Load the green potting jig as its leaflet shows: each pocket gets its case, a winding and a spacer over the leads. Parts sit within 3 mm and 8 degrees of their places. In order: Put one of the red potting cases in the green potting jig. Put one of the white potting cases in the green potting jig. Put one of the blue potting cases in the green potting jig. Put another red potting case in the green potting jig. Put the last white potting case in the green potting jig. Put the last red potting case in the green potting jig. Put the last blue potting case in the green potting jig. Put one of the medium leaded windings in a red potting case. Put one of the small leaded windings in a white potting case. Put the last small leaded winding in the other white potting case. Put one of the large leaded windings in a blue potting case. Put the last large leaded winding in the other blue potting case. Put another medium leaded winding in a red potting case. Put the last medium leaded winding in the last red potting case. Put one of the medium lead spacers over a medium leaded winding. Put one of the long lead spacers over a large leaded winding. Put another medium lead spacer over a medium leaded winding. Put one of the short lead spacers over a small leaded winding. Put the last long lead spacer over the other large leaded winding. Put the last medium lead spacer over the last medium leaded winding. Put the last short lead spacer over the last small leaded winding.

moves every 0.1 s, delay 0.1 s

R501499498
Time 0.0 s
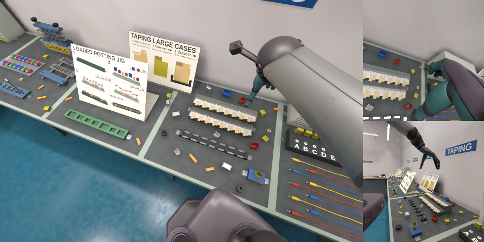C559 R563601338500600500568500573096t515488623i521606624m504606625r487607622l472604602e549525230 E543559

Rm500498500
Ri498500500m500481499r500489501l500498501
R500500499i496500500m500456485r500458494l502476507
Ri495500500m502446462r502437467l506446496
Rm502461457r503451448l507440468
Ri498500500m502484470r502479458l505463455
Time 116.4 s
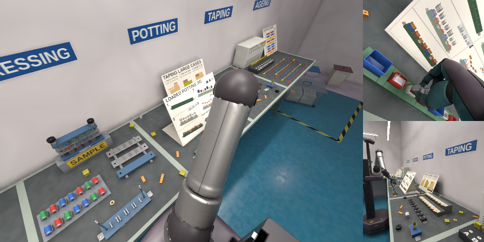C544 R546673399518597516432501573003t515533625i516559626m507544569r490541561l479540555e531551328 E455544

R499503499499502499500t502506498i500495499
R499504499
R500504499
R501504500
R502504501
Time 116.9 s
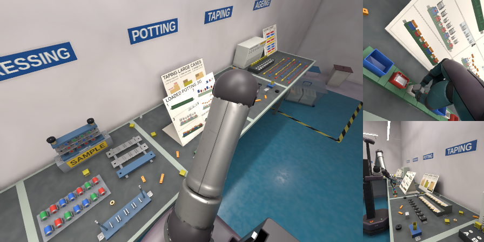C544 R547674399519597514433502574003t516534624i515560626m507544569r490541561l479540555e531552329 E455544

R500504500503500497500
R498504498507500493500
R497504496509500490500
R497504495509500490500
R498503496506500493500t500505499i501494498
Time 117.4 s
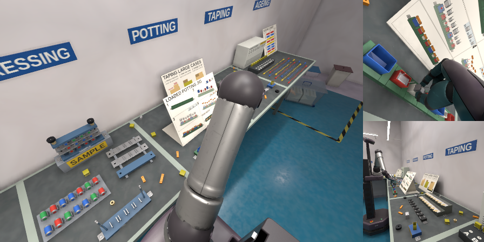C544 R546676399529593523434502575003t516534624i516559626m507544569r490541561l479540555e534551327 E455544

hold
hold
hold
hold
Rt500503499i501497499
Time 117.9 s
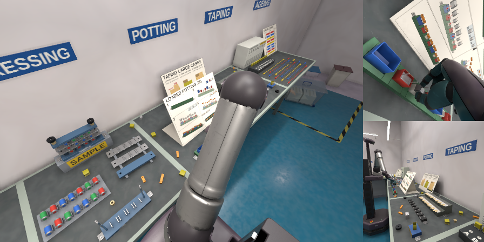C544 R546677399532591525434502575003t516533625i516559626m507544569r490541561l479540555e535551326 E455544

Rt501500500i500500501
Rt500498500i500502500
Rt500496500i499504499
R500500499t500496500
Rt500498500i499504500m500500501r500500501l500500501
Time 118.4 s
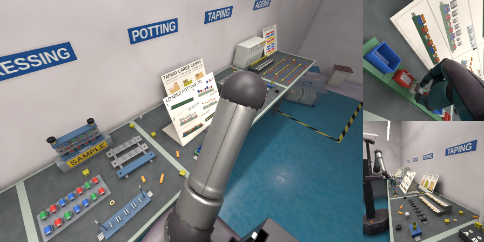C544 R546677399532591525434502575009t516530625i515563625m507544569r490541561l479540555e535551326 E455544

Ri500502500m500500502r500500502l500500502
Rt499500500r500499503
R498493499t499497500i500503500m499500502r500499503l500500502
R496482499m499500502r500500502e496489487
R486471496501498500500m500500502r500500502l500500501
R470465491502494499500m500500502
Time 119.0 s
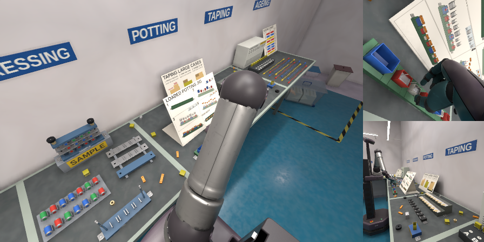C544 R545673398532591526433502575014t515527625i515567625m506544572r490540565l478540558e533548323 E455544

R450470486503490498500m500500502l500499501
R435482483503487497500
R427493481504485497500t500502500i500498500
R425498480504484497500l501500501
R425500480504484497500
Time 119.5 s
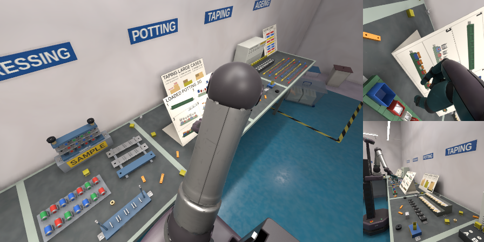C544 R520664393529589535421501562013t515527625i515567626m506543574r490540566l478539559e521540315 E455544

R425500480504485498500
R424500485505484498500
R424500491505483499500
R425501503505484499500
R428501516504487499500
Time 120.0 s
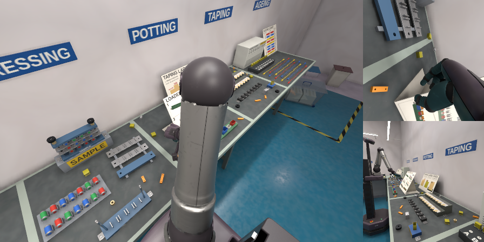C544 R486664387522585548409501540011t515528625i515566626m506543574r490540566l479539560e508539317 E455544

R433500531503492499500
R440499544502496500500
R447499554
R455499561
R460499565
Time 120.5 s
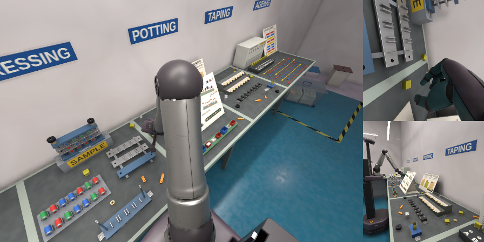C544 R458664405518583553405501531011t515528625i515566626m506543574r490540566l479539560e497547329 E455544

R463499567
R463499568
R463499568
R466503565
R470511560
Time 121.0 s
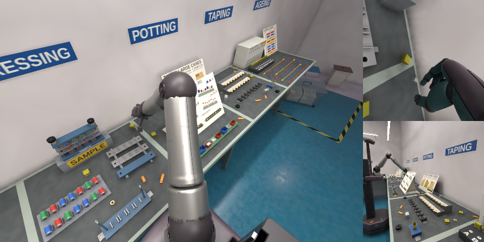C544 R439665435518583553405501531011t515528625i515566626m506543574r490540566l479539560e499567349 E455544

R478519546
R488524528
R495520513
R500511504
hold
